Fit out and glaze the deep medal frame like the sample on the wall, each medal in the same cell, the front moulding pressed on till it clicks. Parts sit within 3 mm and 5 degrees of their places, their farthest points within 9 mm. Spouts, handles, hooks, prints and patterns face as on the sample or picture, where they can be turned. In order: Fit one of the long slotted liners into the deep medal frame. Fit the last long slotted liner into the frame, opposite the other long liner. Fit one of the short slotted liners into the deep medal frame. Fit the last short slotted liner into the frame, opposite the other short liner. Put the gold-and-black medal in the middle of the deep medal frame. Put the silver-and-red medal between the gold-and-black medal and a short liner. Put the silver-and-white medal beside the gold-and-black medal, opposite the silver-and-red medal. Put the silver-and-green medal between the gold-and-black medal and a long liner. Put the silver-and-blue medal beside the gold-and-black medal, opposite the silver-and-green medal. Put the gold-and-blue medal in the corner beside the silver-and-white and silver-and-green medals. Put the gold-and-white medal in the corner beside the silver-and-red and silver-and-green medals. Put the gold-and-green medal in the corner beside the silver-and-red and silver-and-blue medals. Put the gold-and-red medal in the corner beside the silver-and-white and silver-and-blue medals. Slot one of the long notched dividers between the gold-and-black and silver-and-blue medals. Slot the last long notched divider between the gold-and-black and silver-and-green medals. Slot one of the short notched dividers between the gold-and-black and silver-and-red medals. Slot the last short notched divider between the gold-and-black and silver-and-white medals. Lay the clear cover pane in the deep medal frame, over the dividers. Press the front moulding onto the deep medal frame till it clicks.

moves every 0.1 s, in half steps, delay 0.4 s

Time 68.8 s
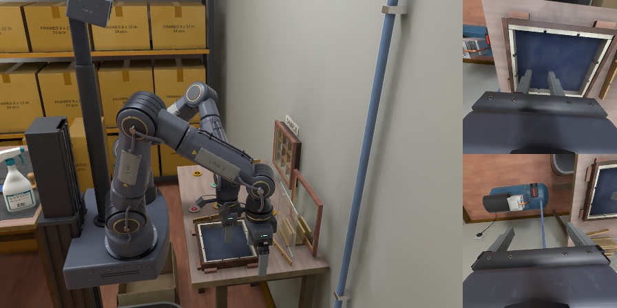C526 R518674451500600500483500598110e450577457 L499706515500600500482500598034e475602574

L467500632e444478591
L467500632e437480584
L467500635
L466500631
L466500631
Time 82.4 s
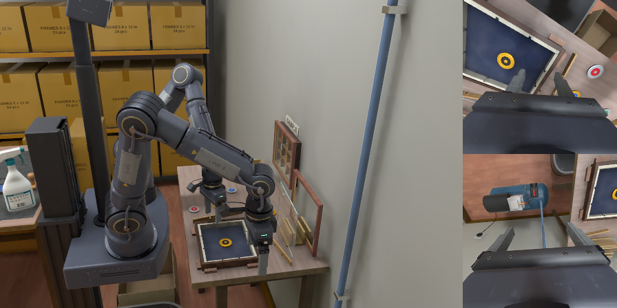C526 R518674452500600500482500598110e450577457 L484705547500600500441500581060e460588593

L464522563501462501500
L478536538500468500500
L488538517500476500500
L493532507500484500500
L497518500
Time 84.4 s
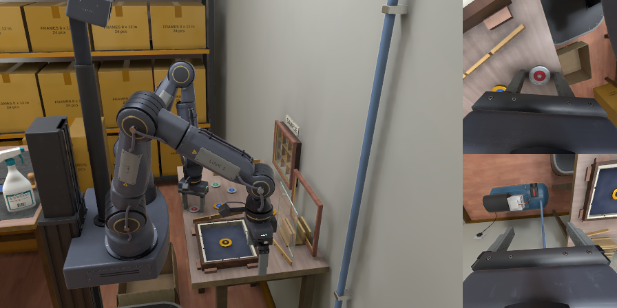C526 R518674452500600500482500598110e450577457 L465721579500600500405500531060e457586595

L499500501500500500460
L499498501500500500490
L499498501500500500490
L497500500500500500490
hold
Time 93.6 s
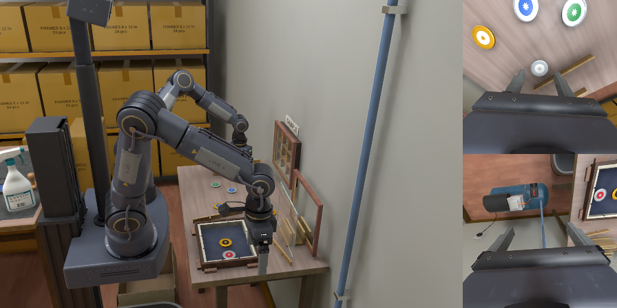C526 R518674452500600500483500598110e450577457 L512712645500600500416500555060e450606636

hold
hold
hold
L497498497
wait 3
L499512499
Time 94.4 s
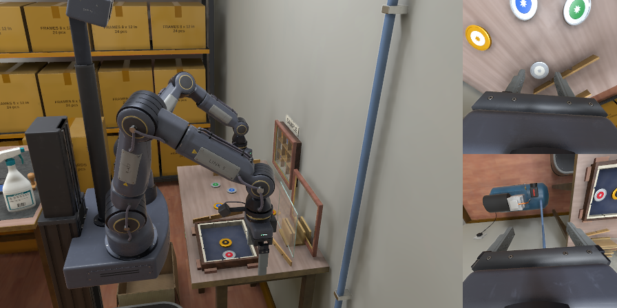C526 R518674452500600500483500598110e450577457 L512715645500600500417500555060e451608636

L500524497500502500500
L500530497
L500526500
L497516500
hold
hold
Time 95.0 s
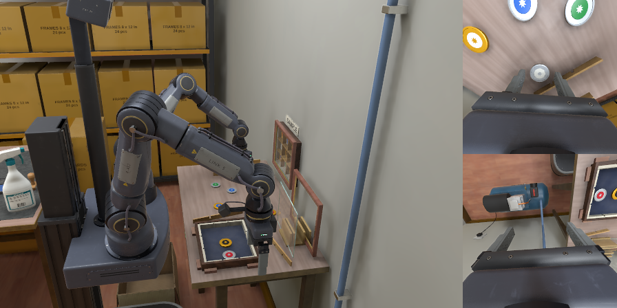C526 R518674452500600500483500598110e450577457 L512717645500600500417500556060e452609637

L500498500501500499460
L500498500501500499460
L499498499500500500460
hold
L499498499500500500460
L497498500500500500490
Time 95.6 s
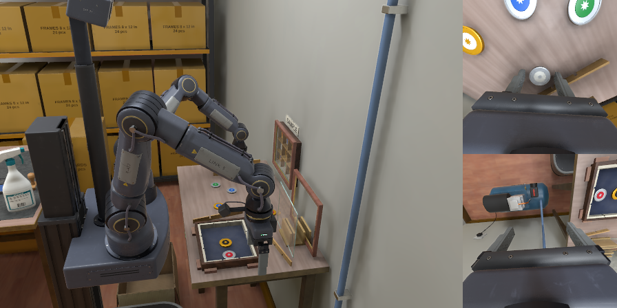C526 R518674452500600500483500598110e450577457 L512721645500600500417500556060e453611637

L497498500500500500490
L497498500500500500490
hold
hold
hold
hold
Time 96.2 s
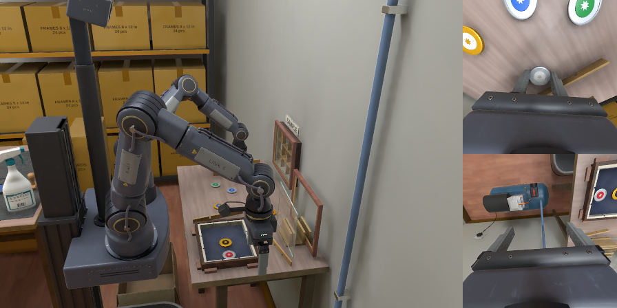C526 R518674452500600500483500598110e450577457 L512721645500600500417500556042e453611637

L500482500
L500464500
L500442497500498500500
L495432486500496500500
L488446445500492500500
L480472399500490500500e491460467
L476490370500488500500
L474496364500488500500
L474498361500488500500
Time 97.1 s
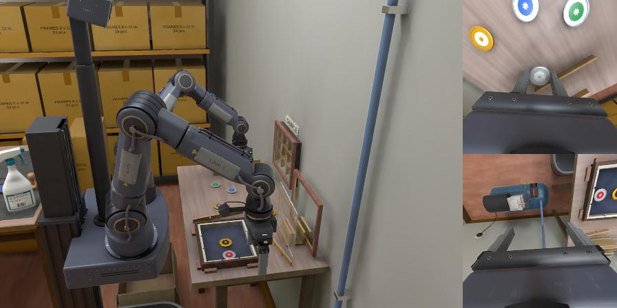C526 R518674452500600500483500598110e450577457 L512713645500600500417500555042e450605635

L474498364500490500500
L475498365497490500500
L472498362497488500500e523486447
L472498362500488500500e528490442
L472498362500488500500
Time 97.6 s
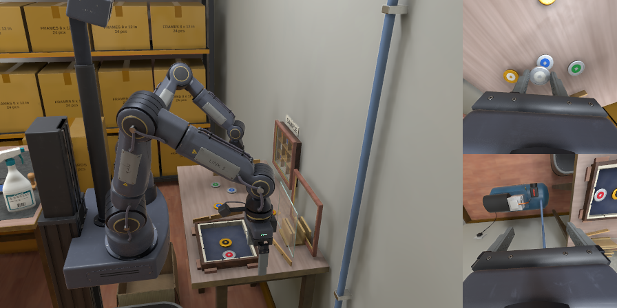C526 R518674452500600500483500598110e450577457 L507708613500600501411500546042e451595623

L474498364500488500500
L474498367497488500500
L474500367497488500500
L475500377499490499500
L479504398500492500500
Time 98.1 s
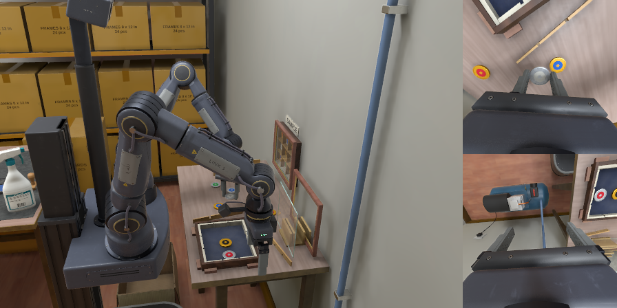C526 R518674452500600500483500598110e450577457 L501708578500600501407500537042e457591608

L484510423500492500500e522512448
L491522459e522516468
L496526484499496499500
L499518499
hold
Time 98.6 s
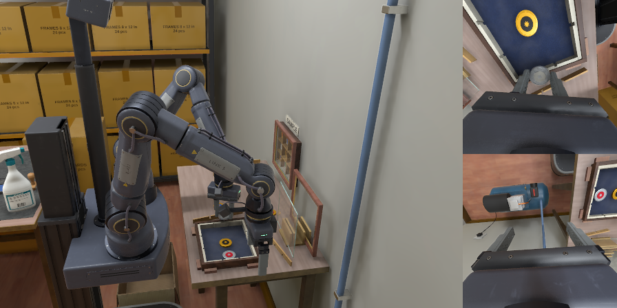C526 R518674452500600500483500598110e450577457 L496708546500600501404500528042e464591587

hold
hold
hold
hold
L499500504
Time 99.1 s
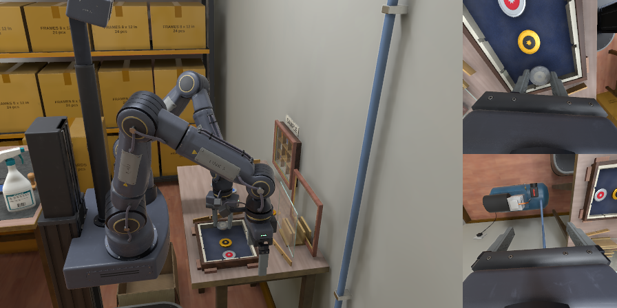C526 R518674452500600500483500598110e450577457 L495713540500600500403500525042e467593582

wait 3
L496508501
L496518501
L496524501
L499524501
L499522501
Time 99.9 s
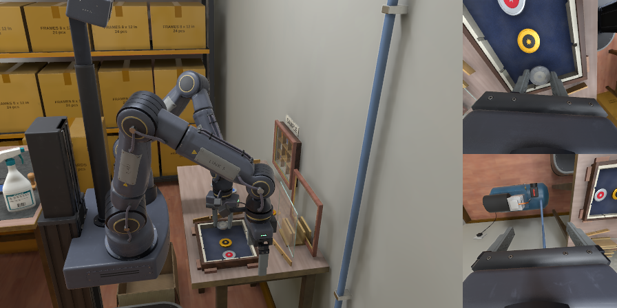C526 R518674452500600500483500598110e450577457 L495713541500600500403500525042e467593582

L499516501
L497506503
L497502503500500500510
L499500501500500500505
hold
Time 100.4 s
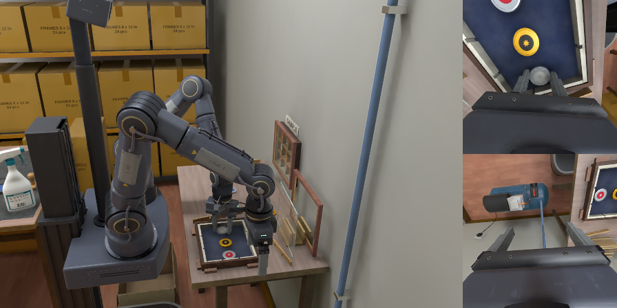C526 R518674452500600500483500598110e450577457 L495719541500600500403500525042e470596579

hold
hold
hold
hold
hold
L499482501
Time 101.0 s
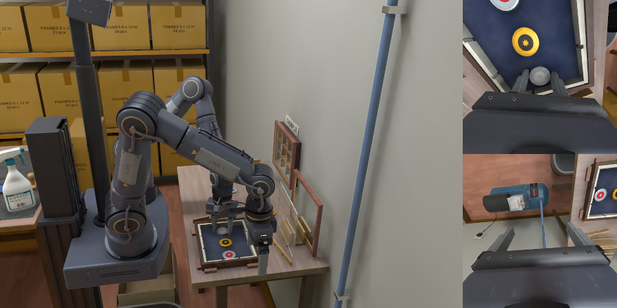C526 R518674452500600500483500598110e450577457 L494720541500600500403500525047e471597579

L499462501
L497442503500502500500
L496432510500504500513
L492446549499510501500e464474563
L490468596500514500500e463480586
L488486631500516500500
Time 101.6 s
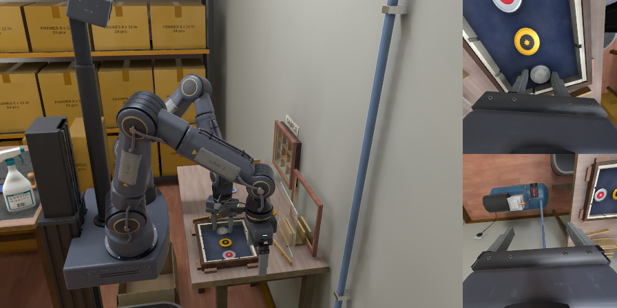C526 R518674452500600500483500598110e450577457 L495718541500600500403500525047e469595580

L487496641500518500500
L485500643500518500500
L485500645500518500500
L487500641500518500500
L485502643501518501500
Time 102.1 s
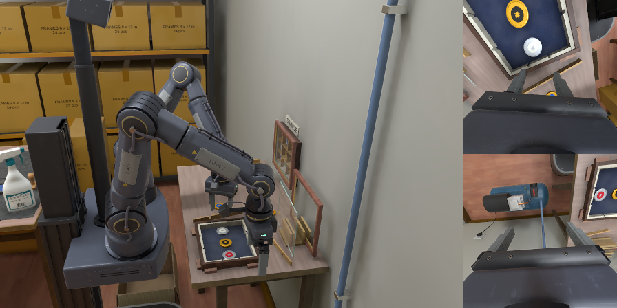C526 R518674452500600500482500598110e450577457 L493705557500600500406500534060e459588597

L485502640501518501500e448506559
L487500641501518499500e450508554
L487502633501516499500e458510546
L488504620501514499500
L490520590501514501500
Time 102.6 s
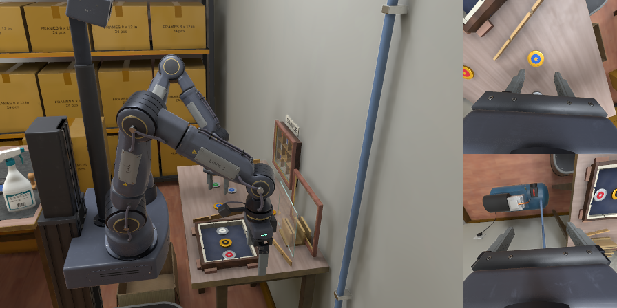C526 R518674452500600500483500598110e450577457 L489706594500600499413500549060e444587616

L494532554501512501500
L497540525500510500500
L498536510501506499500
L497522500
hold
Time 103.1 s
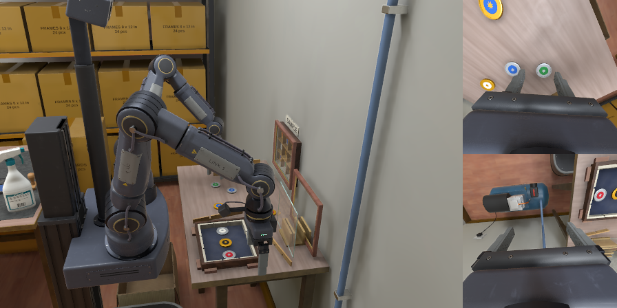C526 R518674452500600500483500598110e450577457 L486707625500600500420500560060e434589627

hold
L500498500
L500502500
L499512499
L499522496
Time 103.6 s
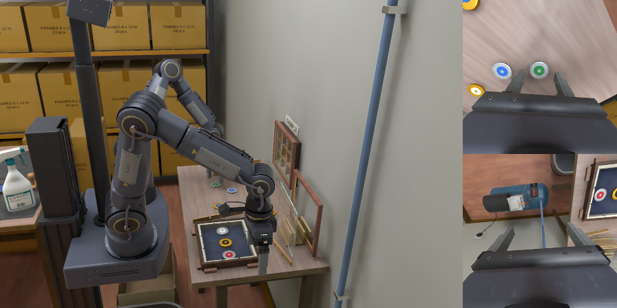C526 R518674452500600500483500598110e450577457 L485715629500600500423500564060e438593630

L499528496
L499528499
L499516501
hold
hold
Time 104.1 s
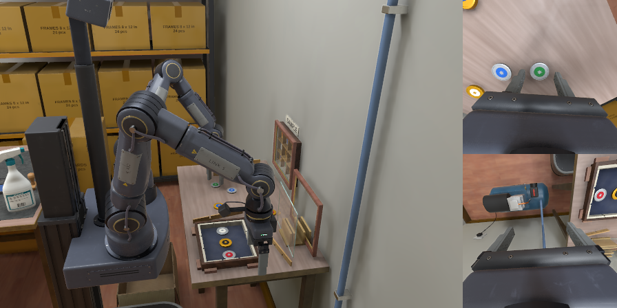C526 R518674452500600500483500598110e450577457 L485717628500600500423500564060e440594631

L499498499500500500460
L499500499500500500460
L499500499500500500460
L497498500500500500460
L497498500500500500460
L497498500500500500490
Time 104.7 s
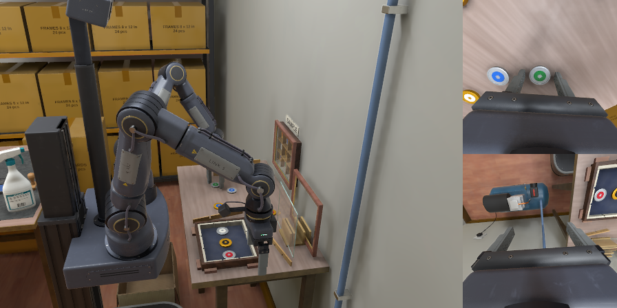C526 R518674452500600500483500598110e450577457 L485721628500600500423500564060e443597631

L500498500500500500490
L500498500500500500490
hold
hold
hold
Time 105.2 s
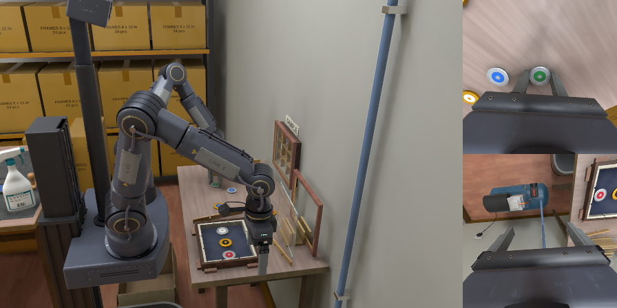C526 R518674452500600500483500598110e450577457 L485721628500600500423500564042e443597631

hold
hold
hold
L497498497
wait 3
L500482500
L499464499
L497442497500504500500
L497432489500508500500
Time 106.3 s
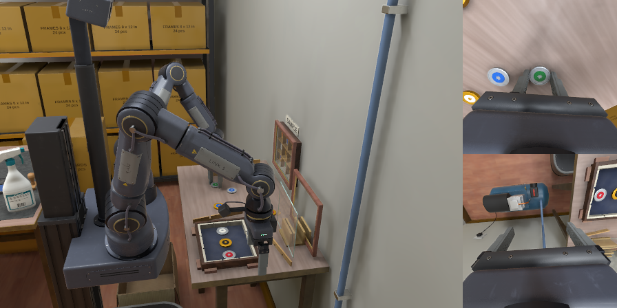C526 R518674452500600500483500598110e450577457 L485721628500600500423500564042e443597631

L498446446500514500500
L497472400500520500500e502482473
L495490368500524500500
L495496360500524500500
L496500359500524500500
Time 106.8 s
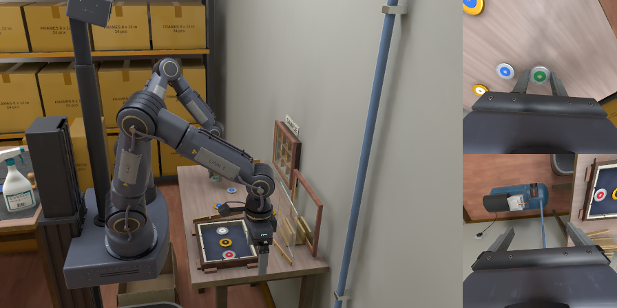C526 R518674452500600500483500598110e450577457 L485713628500600500424500565042e436591628

L496500359497524500500
L495500363497524500500
L495498360499524499500e560510444
L495498360500524500500
L495498363499524501500
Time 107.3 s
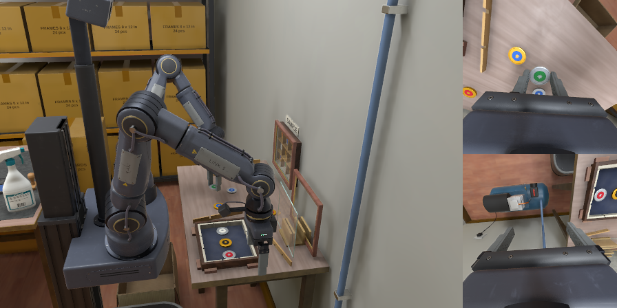C526 R518674452500600500483500598110e450577457 L485707596500600501439499579042e442588619

L495500360499524501500
L496498364499522499500
L496498364499522499500e548524414
L496500373499522499500
L497506400499520499500
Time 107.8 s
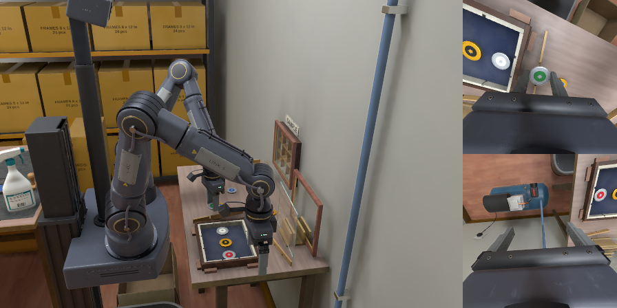C526 R518674452500600500483500598110e450577457 L485707560500600501458499591042e458590603

L497512425499516499500
L496520459499512501500
L497524486499508501500
L499516499
L499506501
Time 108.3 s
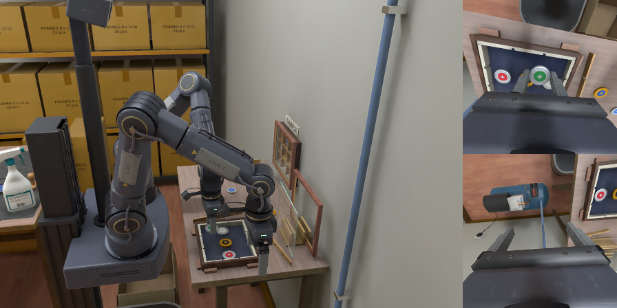C526 R518674451500600500483500598110e450577457 L485708528500600501476500597042e469595582

hold
hold
hold
hold
L497498503
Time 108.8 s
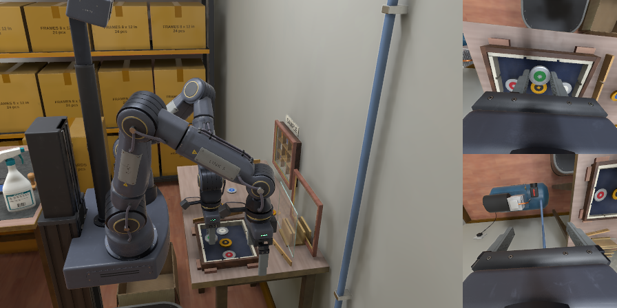C526 R518674452500600500483500598110e450577457 L485712522500600500482500598042e473599576

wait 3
L497508503
L496518501
L493526501
L494526500
L494522500
L496514501
L496506501
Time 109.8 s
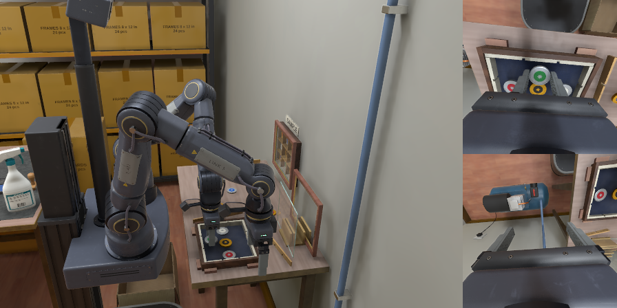C526 R518674452500600500483500598110e450577457 L485714522500600500482500598042e473600576

L499502501501500499510
L499500501501500499508
hold
hold
L499498501
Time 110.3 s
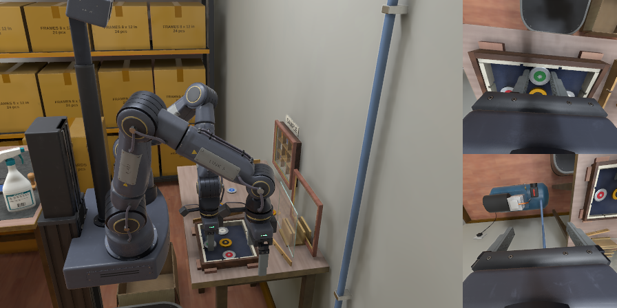C526 R518674452500600500483500598110e450577457 L484720522500600500482500598042e475602573

hold
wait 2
L499484501e500498514
L499466501
L499446501
L498436507500502500510
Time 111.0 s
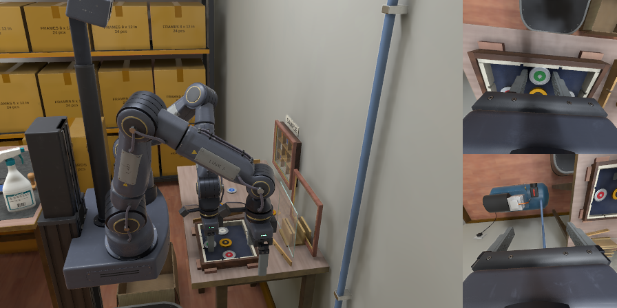C526 R518674452500600500483500598110e450577457 L484720522500600501482499598050e475602572

L506442541500506500500
L517462584500508500500
L525482618499508501500
L525494629499508501500e472492603
L528500635500508500500e467498601
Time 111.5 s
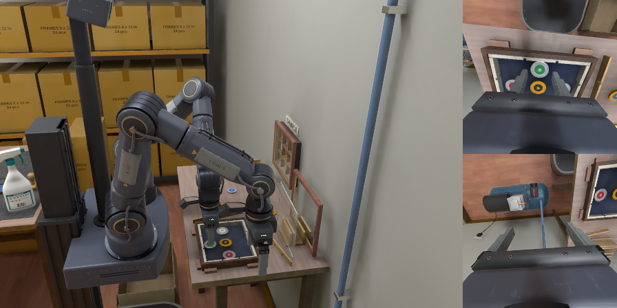C526 R518674452500600500483500598110e450577457 L484712522500600500482500598050e471597577

L528500635501508499500e462498593
L526500633501508499500
L526500633500508500500
L528502632501508501500
L529502633503508500500
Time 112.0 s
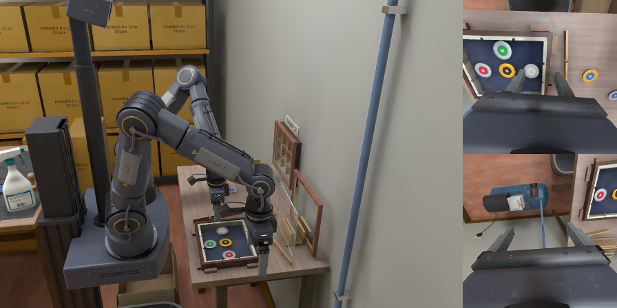C526 R518674452500600500482500598110e450577457 L490705550500600499489500599060e463593601

L528500635501508499500
L528500632500508500500e464516557
L525502621500508500500e474522551
L522506609501508499500
L516520579501506499500
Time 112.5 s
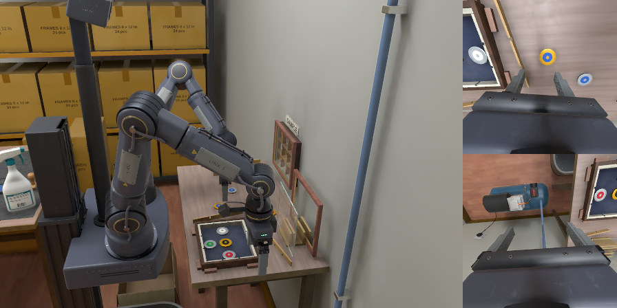C526 R518674452500600500483500598110e450577457 L497706584500600500496500600060e452594620

L509534550501506499500
L505540523
L501532507500502500500
L499520499
hold
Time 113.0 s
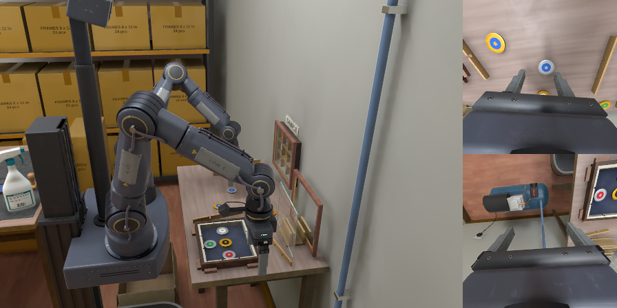C526 R518674452500600500483500598110e450577457 L502707612500600500503500600060e445598632

L499500499
hold
hold
hold
L499498499
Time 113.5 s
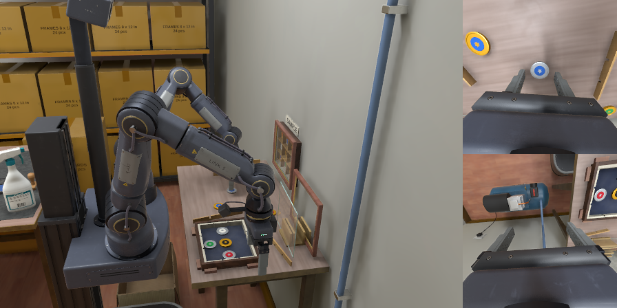C526 R518674452500600500483500598110e450577457 L503715617500600500505500600060e448603634

hold
L497498497
hold
L499498499
hold
L500506500
L499518499
L499526499
L497528497
L499522499
hold
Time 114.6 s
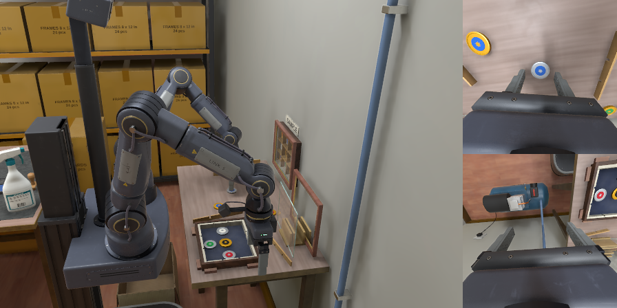C526 R518674452500600500483500598110e450577457 L504715616500600500505500600060e449603633

hold
hold
L499498501501500499460
L499500501501500499460
L499500499500500500460
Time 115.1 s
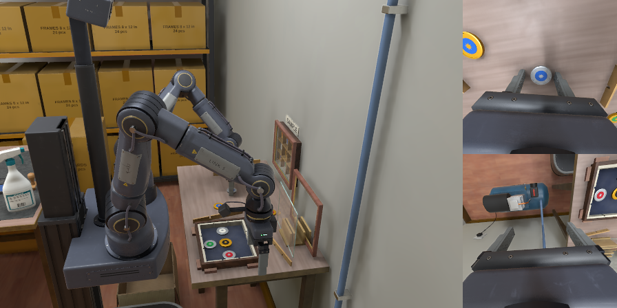C526 R518674452500600500483500598110e450577457 L504721616500600500505500600060e452606634

hold
hold
L499498501500500500460
L499498501500500500490
L497498500500500500490
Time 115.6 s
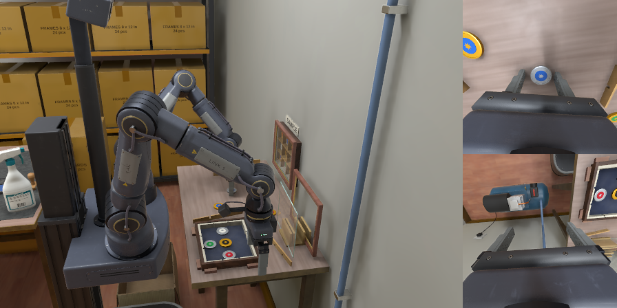C526 R518674452500600500483500598110e450577457 L504721616500600500505500600054e452606634

L499498499500500500490
hold
hold
hold
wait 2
L497482500
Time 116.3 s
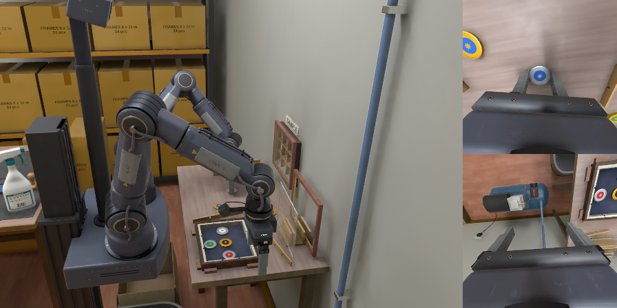C526 R518674452500600500483500598110e450577457 L504721616500600500505500600042e452606634

L497464500
L499444499
L499434490500498500500e470470493
L502446448500494500500e492474480
L503472402500492500500e522484465
L507490373500492500500e545492451
L506496366500490500500e553498446
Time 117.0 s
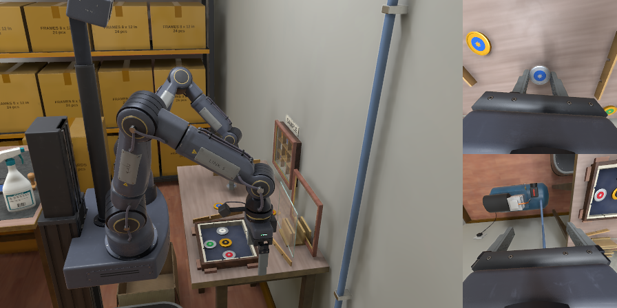C526 R518674452500600500483500598110e450577457 L504713616500600500505500600042e449602633

L508498362500490500500e559502440
L508498362499492499500e559506434
L506498363499492499500e558510427
L506498366500490500500
L506498363500490500500
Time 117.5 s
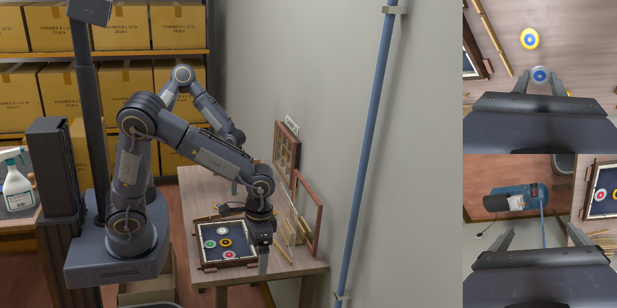C526 R518674452500600500483500598110e450577457 L506707589500600500497500600042e454598623

L508498362499492499500
L506500369499492499500
L506500380497492500500e537526420
L504504398497492500500e531528431
L504512427500494500500e523524447
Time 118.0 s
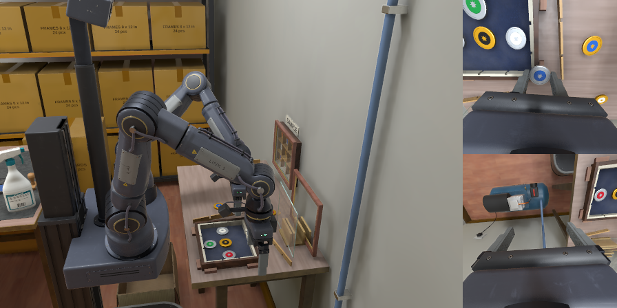C526 R518674452500600500483500598110e450577457 L508707553500600501489499599042e469600604

L501520460500496500500
L499526484
L499518499499498499500
hold
hold
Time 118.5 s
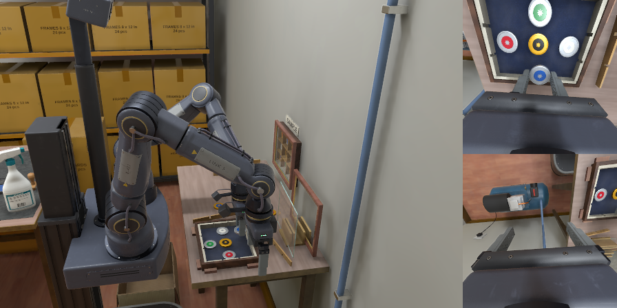C526 R518674451500600500483500598110e450577457 L510709527500600501483499599042e478605584

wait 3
L499498504
hold
L499498504
hold
hold
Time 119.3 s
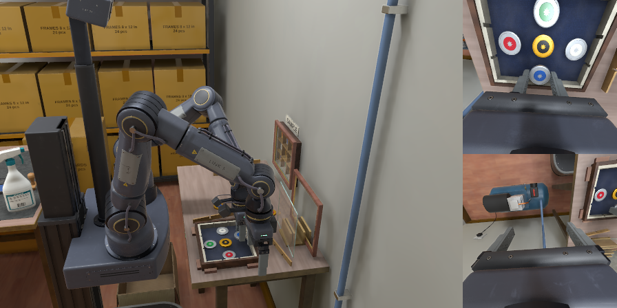C526 R518674452500600500483500598110e450577457 L511713526500600500482500598042e479608581

hold
L499508501
L499518501
L499524501
L500524500
L501522501
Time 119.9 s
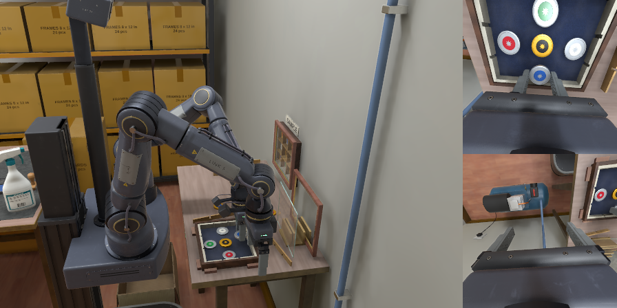C526 R518674452500600500483500598110e450577457 L511713527500600500482500598042e479608582

L500516503
hold
L499502501500500500510
L499498501500500500508
hold
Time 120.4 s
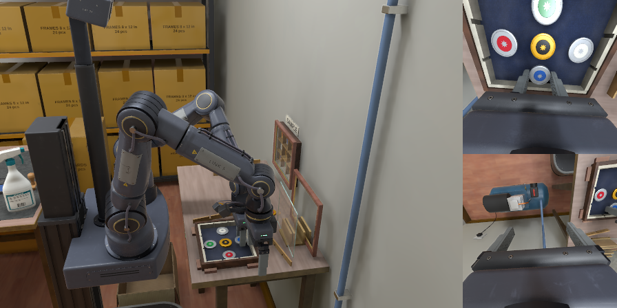C526 R518674451500600500483500598110e450577457 L511719527500600500482500598042e481611580

hold
hold
hold
hold
hold
